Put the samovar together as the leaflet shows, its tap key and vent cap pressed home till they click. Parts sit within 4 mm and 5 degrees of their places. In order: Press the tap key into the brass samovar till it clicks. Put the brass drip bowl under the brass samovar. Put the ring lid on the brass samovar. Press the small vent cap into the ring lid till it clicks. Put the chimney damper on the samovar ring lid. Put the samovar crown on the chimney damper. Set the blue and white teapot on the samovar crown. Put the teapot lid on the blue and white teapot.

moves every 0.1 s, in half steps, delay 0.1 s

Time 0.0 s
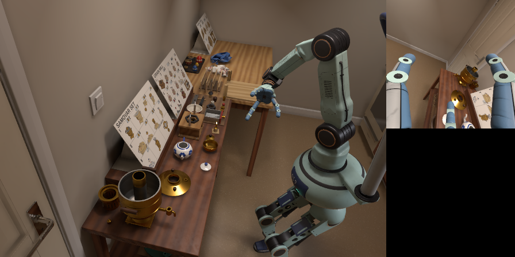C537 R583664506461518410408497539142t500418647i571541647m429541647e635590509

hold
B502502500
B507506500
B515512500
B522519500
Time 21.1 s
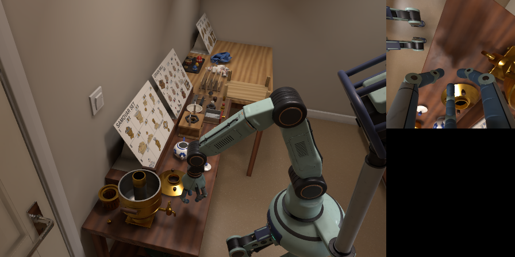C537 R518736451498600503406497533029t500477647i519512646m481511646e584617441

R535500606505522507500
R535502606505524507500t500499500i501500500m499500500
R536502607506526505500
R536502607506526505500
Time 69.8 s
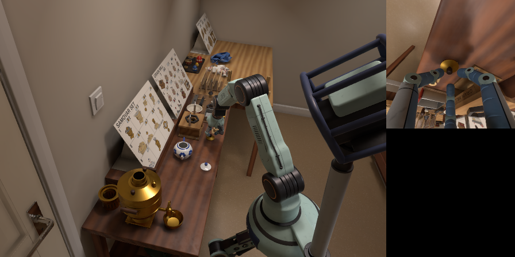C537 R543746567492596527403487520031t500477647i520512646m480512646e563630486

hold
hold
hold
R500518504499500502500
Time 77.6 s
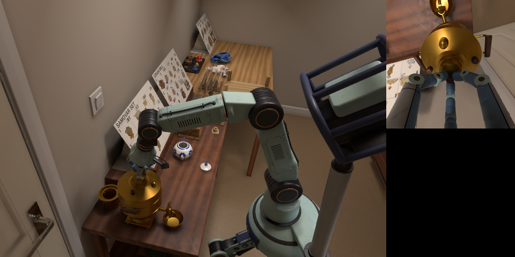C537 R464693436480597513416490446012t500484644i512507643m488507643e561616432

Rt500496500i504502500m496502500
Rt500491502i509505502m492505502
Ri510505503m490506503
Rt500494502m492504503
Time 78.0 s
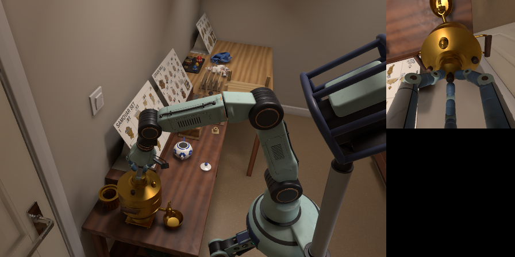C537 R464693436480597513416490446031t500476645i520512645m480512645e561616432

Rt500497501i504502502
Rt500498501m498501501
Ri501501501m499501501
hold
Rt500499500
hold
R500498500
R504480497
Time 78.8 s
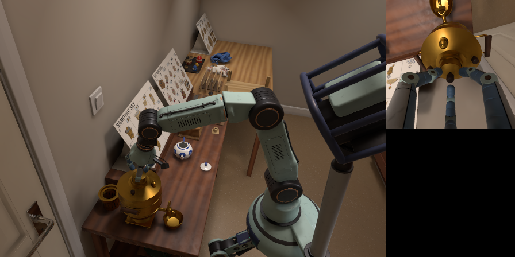C537 R464693436480597513416490446038t500473646i523513647m476514647e561615432

R506458497500498500500t500497500i503502500m497502500
R500448509501492498500
R489450526503486499500t500495500i505503500m496502500
R477474535504476497500
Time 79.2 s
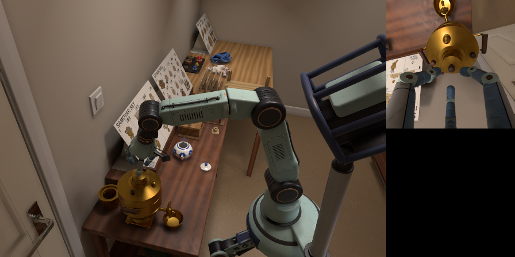C537 R464683438480597513419491442045t500469646i526515647m474515647e563615432

R473498538505466496500t500496500i504502500m496502500
R472512537505462496500
R472514535505462498500t500497500i503502500m497502500
R474514532505464498500i502501500
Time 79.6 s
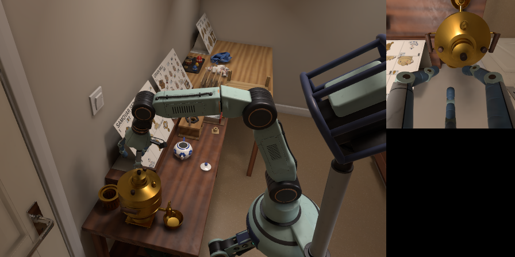C537 R458684446479597510438495422054t500465646i530517647m470517647e557618434

R474514532506464497500t500497500i503501500m497502500
R477514531505462496500i502501500m498501500
R478514529504462497500t500497500i503502500m497501500
R478516529505464498500m498501500
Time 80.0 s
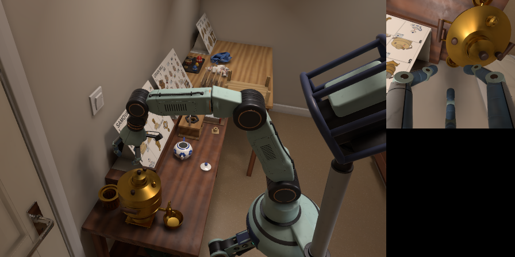C537 R452687452480598507462499407060t500462646i533519647m467519647e551621437

R477516526505464498500t500497500i503502500m497502500
R478516525506462497500i502501500
R478518525505462496500t500497500i502501500m497502500
R476520524504464497500i502501500m498501500
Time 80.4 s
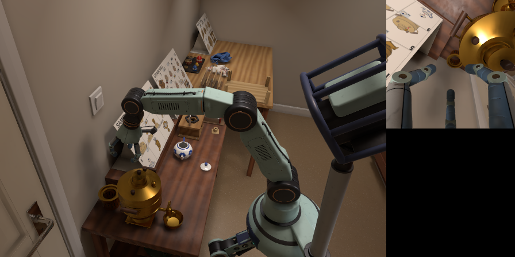C537 R447691458481598504493503400067t500458646i536521647m464521647e545625440

R477522522505464498500t500497500i503502500m497501500
R479524518506462497500m498501500
R477526517506462497500t500497500i503502500m497502500
R477528513504464497500i502501500
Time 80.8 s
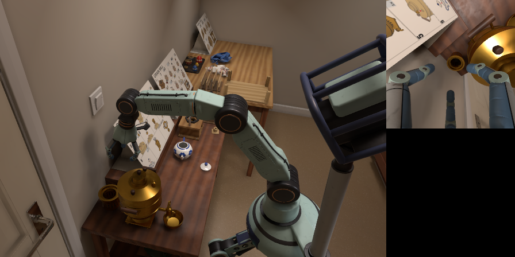C537 R442696462482598503518506402072t500456646i538522647m462522647e538630443

R480532508504464497500t500497500i503501500m497502500
R481534501504462497500i502501500
R480536494505462498500t500496500i503502500m497502500
R481538490506464497500
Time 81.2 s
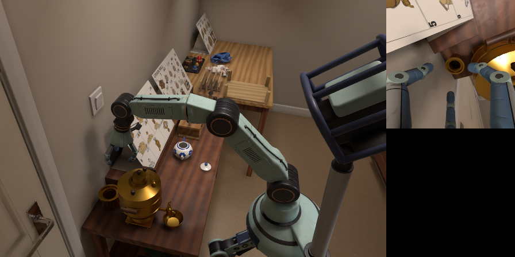C537 R438704462484599501548509413080t500452646i541524647m458524647e533635444

R481538485505464496500t500496500i504502500m497502500
R480540483504464497500
R480544478504464497500t500495500i505503500m495503500
R474562468504472497500t500495500i505503500m495503500
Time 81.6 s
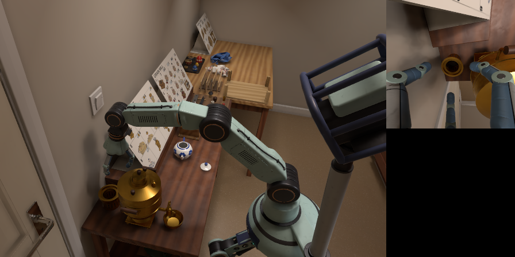C537 R434712459487599500568509427087t500448646i545526647m456526647e527641444

R469580461503482499500t500495500m495503500
R473586465t500495500i505503500m495503500
R483580476t500495500i505503500m495503500
R491564486t500496500
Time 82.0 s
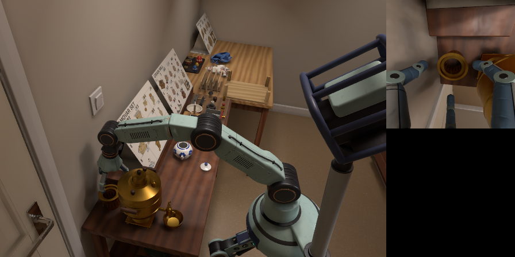C537 R429729452488599500574509433101t500442646i551529647m449529647e521650441

R495548493
R497526496
hold
hold
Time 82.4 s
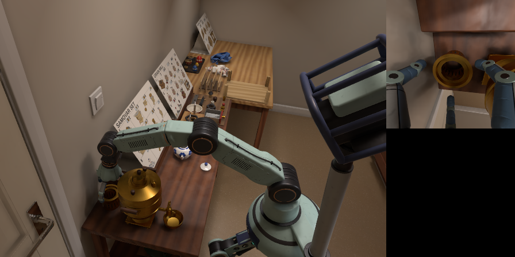C537 R428736450487599500573510433105t500440646i552530647m448530647e519652441

hold
hold
R500518500
R501536498
R501544498
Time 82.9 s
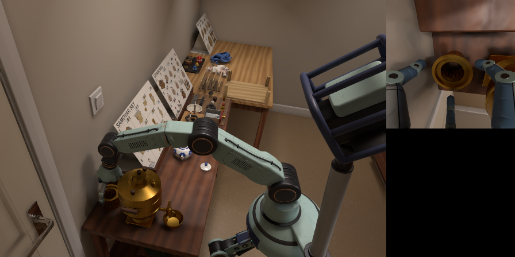C537 R428741450487599500573510433105t500439646i552530647m448530647e519653441

R500544500
R500536500
R500528500
R500516500
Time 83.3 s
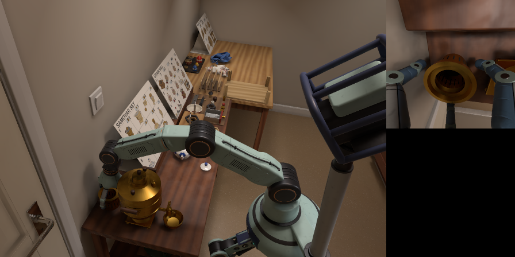C537 R428748450487599500573510433105t500439646i552530647m448530647e517656441

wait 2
Rt500505500i497499500m502498500
Rt500509500i493496500m507496500
Rt500504500i496498500m504498500
Rt500504500i494497500m506497500
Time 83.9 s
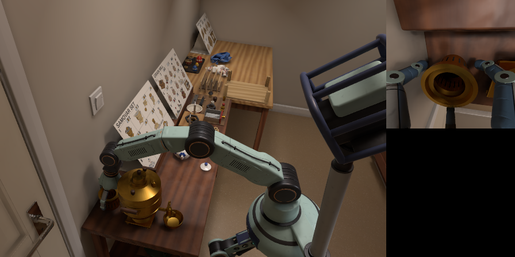C537 R428748450487599500573510433094t500446646i548528647m452528647e517656441

Rt500511500i485491499m515491499
Rt500499500i496497500m504497500
Rt500505500i489494499m511494499
Rt500496500i507504500m493504500
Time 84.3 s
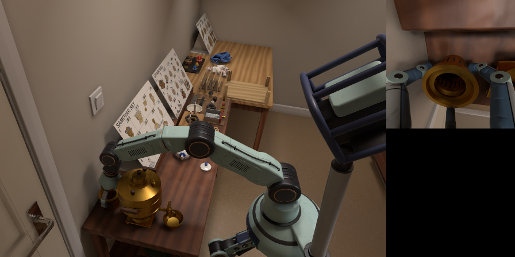C537 R428748450487599500573510433078t500450647i539523647m460523647e517656441

hold
Rt500496500i508505500m492505500
Ri503502500m497502500
hold
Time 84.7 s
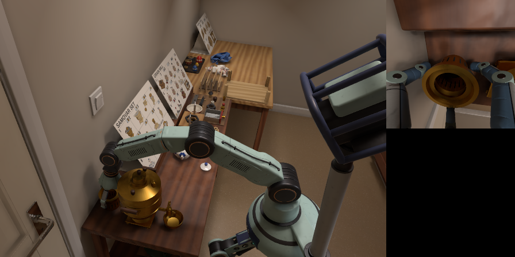C537 R428748450487599500573510433089t500448647i545526647m454526647e517656441

Rt500503500i496497500m504498500
Rt500511499i487492499m513493499
Rt500504500i495497500m505497500
Rt500499500i502501500m498501500
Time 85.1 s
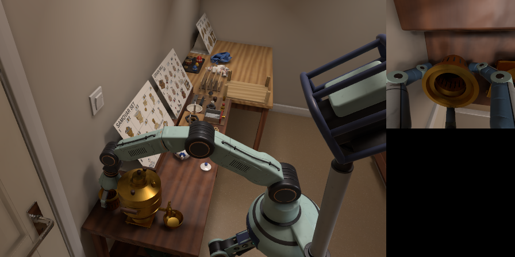C537 R428748450487599500573510433074t500454646i538522646m461523646e517656441

Rt500496500i505503500
hold
Rt500499500
hold
Rt500503500i496498500m503498500
Rt500510500i488493499m512493499
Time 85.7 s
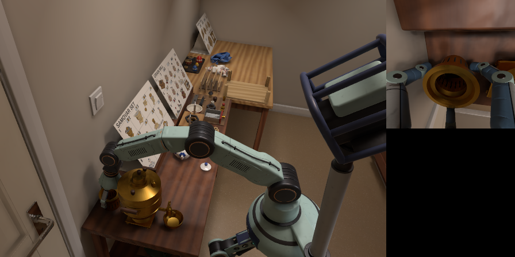C537 R428748450487599500573510433083t500450646i542524646m457525647e517656441

Rt500504500i495497500m505497500
Rt500499500i502501500m499501500
Rt500503500i496498500m504498500
Rt500507499i491495499m509495499
Rt500512498i485492497m515491497
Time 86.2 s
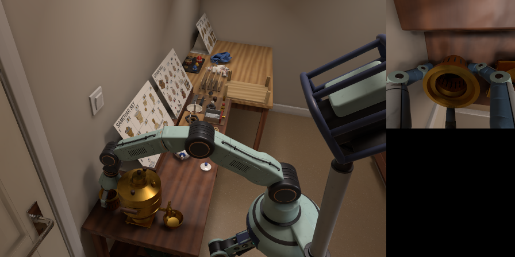C537 R428748450487599500573510433074t500454647i538522646m461523647e517656441

Rt500511498i485492497m515491497
Rt500516497i478488494m522487494
Ri477487493m523486493
Rt500522494i467481486m533481486
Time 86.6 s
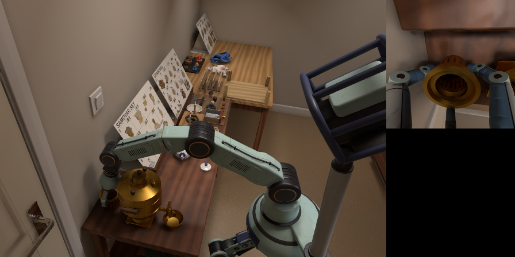C537 R428748450487599500573509433067t500461645i537521646m463521646e517656441

R500502500500498500500i466481486m534481486
Rt500518495i468483487m532483487
Rt500516496i470485489m530485489
Rt500515496i472486490m529486490
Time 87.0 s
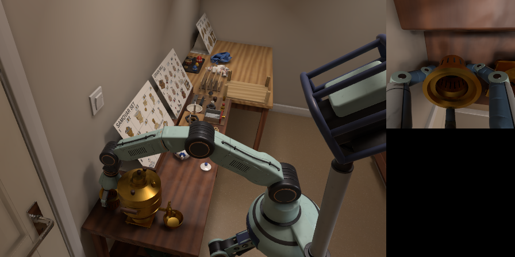C537 R428748450488599500574509433066t500462645i536521646m463521646e517657441

Rt500514497i472486491m528487491
Ri473487491
R499490502t500513497m528488491
R501470503
R502444505
R506422510i472488491m527488491
R508406515
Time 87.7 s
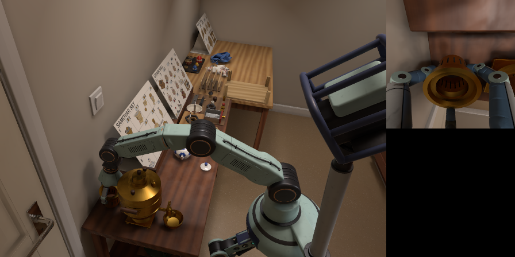C537 R428740451487599500574509433066t500462645i537521646m463522646e520652441

R509400521499500497500
R510396523497500496500
R514398525497500496500t500512498i471489491m528489492
R518398525497500496500
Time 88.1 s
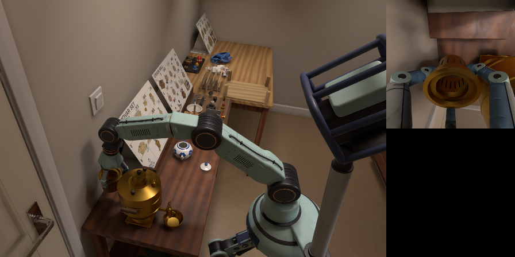C537 R431715456489599499574508433066t500462645i537521646m463522646e524646444

R521400525497500496500
R524400524i472490491m528489491
R526398518497500496500t500510498m527490492
R532400508i473491492
